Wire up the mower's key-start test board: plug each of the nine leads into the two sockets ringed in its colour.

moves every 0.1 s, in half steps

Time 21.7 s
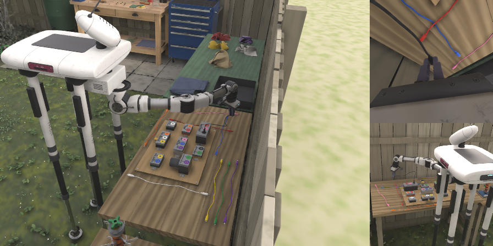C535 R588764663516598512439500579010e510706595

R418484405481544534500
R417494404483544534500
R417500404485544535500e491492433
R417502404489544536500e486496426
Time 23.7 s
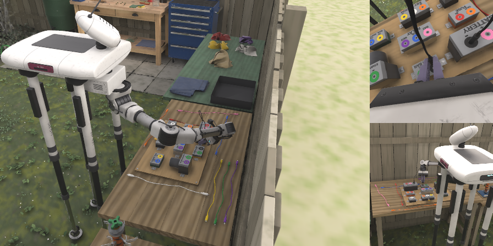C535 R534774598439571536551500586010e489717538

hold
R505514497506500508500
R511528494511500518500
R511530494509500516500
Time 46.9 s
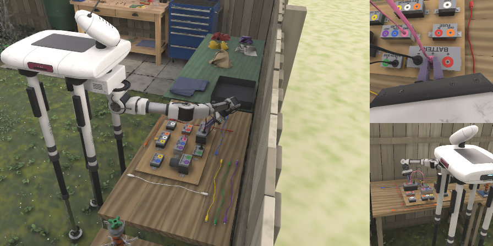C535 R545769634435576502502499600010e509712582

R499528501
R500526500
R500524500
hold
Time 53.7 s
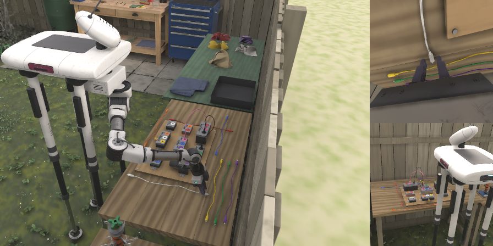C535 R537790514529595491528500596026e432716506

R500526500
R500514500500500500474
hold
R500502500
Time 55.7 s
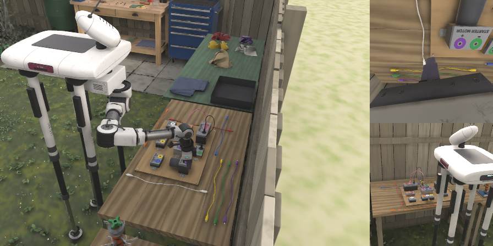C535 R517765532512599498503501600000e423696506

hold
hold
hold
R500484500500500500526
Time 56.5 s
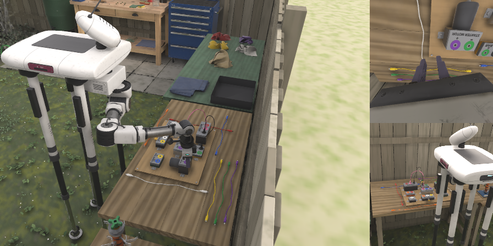C535 R515761534509600500498500600026e424695506

hold
hold
hold
R514494491
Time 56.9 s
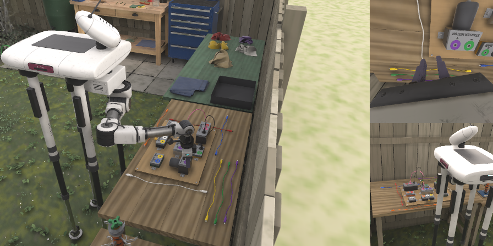C535 R515761533509600500498500600026e423695506

R529488480499500499500
R550488465500506492500e526502501
R567498452499510483500e524512500
R578524446499512477500e525528499
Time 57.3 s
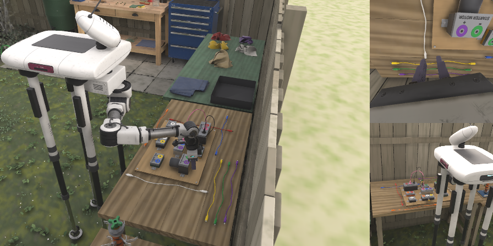C535 R525759527514599500502500600026e428696507

R576552448499512477500
R557584460497512479500
R535602475496512478500e494568495
R515600489496514478500
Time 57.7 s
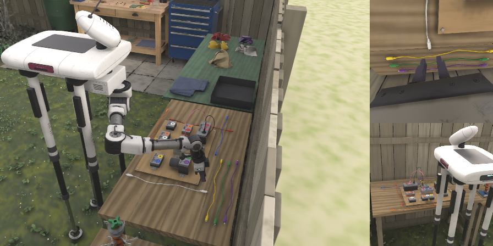C535 R537774519529596497510500599026e431707506

R504584496497514476500
R501560499496512478500
R500542500495512479500e472536502
R501520501496508486500
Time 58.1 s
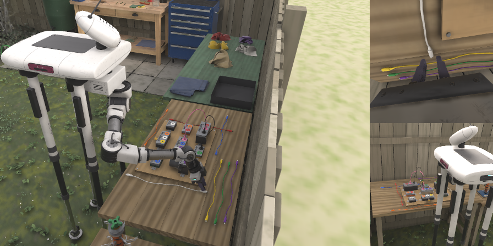C535 R537786518541591492518501598026e425718506

R500508500
hold
hold
R500514500
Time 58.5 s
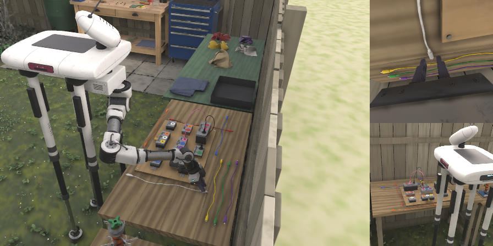C535 R537788518544589490521501598026e424719506

R499528501
R499530501
R500518500501500499474
R500508500
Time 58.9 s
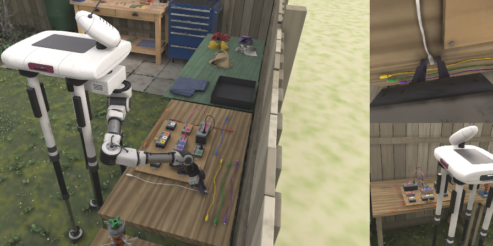C535 R537793518545589490521500598026e424722506

hold
hold
hold
hold
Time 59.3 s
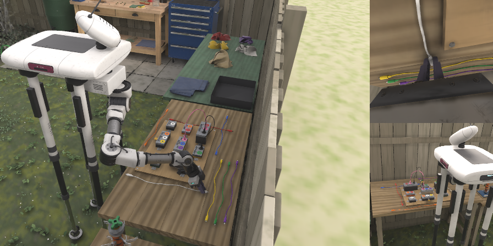C535 R537794518545589491521500598010e424722506

R499498499
R494484495
R487464491500498503500
R478438488500492508500e487446494
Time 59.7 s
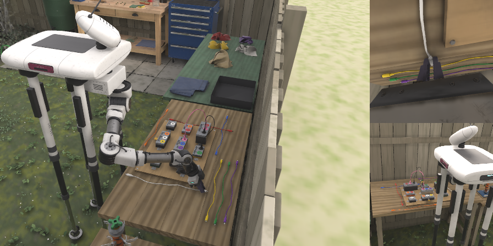C535 R536790517544589491520500598010e422720506

R470420489502484515500
R456406504503472524500
R450400525503464532500
R445408556502460537500e513418504
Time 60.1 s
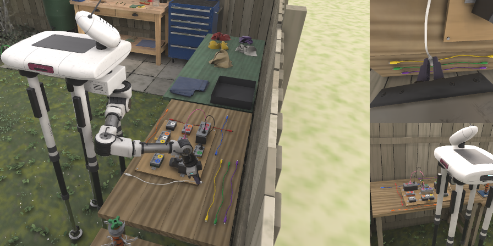C535 R528772518531595498503501600010e420705505

R444426581499458540500e529424507
R445446601495456539500e544434510
R450462611494458537500e556444512
R450472616491458537500e569450516
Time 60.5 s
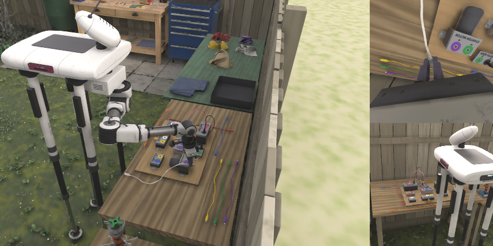C535 R517760537506600501474501597010e428691507

R449476618488458538500e581454521
R446476615485458535500e585454528
R443476612483458534500e590456535
R435478608481458534500e594458541
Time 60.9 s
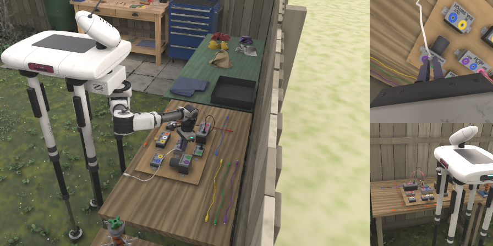C535 R506755560483598489447501585010e444682513

R431478607478458531500e601462550
R425478602476458530500e604462561
R422478599475458528500e609466573
R419482597472458526500e617472591
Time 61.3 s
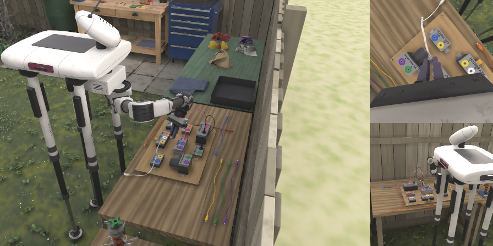C535 R492751578472591468427501568010e464674525

R422490596470460522500e628488612
R433508599470460519500e642516632
R449528602470460519500
R474554598467460516500
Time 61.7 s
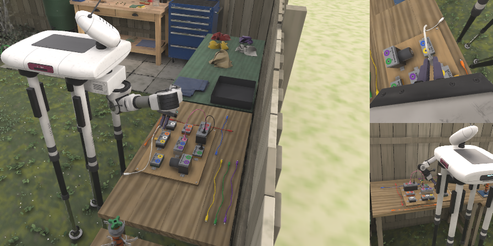C535 R476752601473575439409501541010e492675552

R498574589467460513500
R514576569465460509500e570558691
R521566548466460508500e537530675
R520548531473466503500e515516637
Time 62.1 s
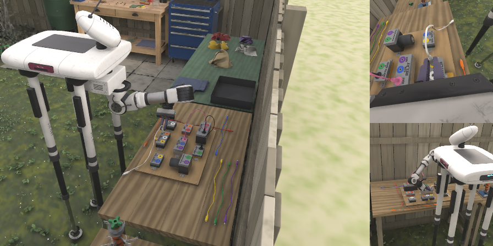C535 R477766615488554417401500514010e507687590

R515534522480474501500e504514598
R509518511489484501500e500506554
Re498500523
hold
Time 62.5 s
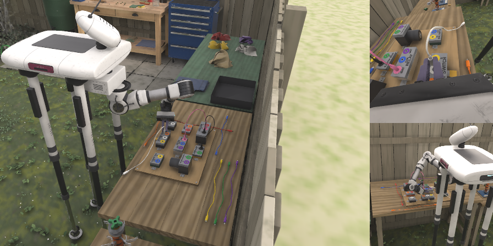C535 R479771618499546411400500501010e508689604

hold
R500500500
R501504501
R503516503
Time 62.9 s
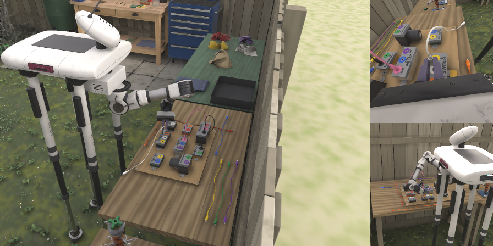C535 R479771618499546411400500501010e508689604

R503526503
R500526503
R500518500
R500514500
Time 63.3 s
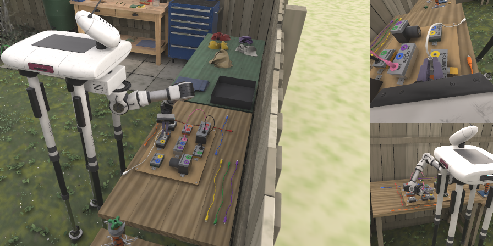C535 R480775619499546411400500501010e508693605

R500514500
R500518500
R500524500500500500500
R500526500
